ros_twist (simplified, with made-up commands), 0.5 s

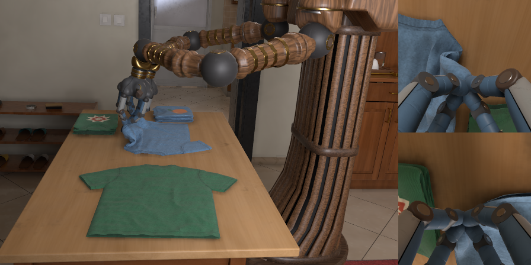R 724 -135 60, 30 0 -95, -63 75 -20, 3, tips 0 -13 174, 9 -2 173, 2 10 174, -10 -3 173. L 742 121 106, 22 0 -97, 58 80 14, 5, tips 0 14 175, 6 2 171, 1 -11 174, -8 -1 173. Base. Camera 661 1616 584, -13 -94 -33, -99 11 5

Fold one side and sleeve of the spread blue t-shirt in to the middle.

right_twist: {linear: {x: 0.024, y: 0.003, z: -0.014}, angular: {x: -0.01, y: 0.26, z: 0.00}}
right_gripper: {position: 0.000}
right_thumb: {thumb_x: 0.000, thumb_y: 0.000, thumb_z: 0.000}
right_index: {index_x: 0.000, index_y: 0.000, index_z: 0.000}
right_middle: {middle_x: 0.000, middle_y: 0.000, middle_z: 0.000}
right_ring: {ring_x: 0.000, ring_y: 0.000, ring_z: 0.000}
left_twist: {linear: {x: 0.087, y: 0.001, z: -0.031}, angular: {x: -0.01, y: 0.19, z: 0.01}}
left_gripper: {position: 0.000}
left_thumb: {thumb_x: 0.000, thumb_y: 0.000, thumb_z: 0.000}
left_index: {index_x: 0.000, index_y: 0.000, index_z: 0.000}
left_middle: {middle_x: 0.000, middle_y: 0.000, middle_z: 0.000}
left_ring: {ring_x: 0.000, ring_y: 0.000, ring_z: 0.000}
cmd_vel: {linear: {x: 0.000, y: 0.000}, angular: {z: 0.000}}
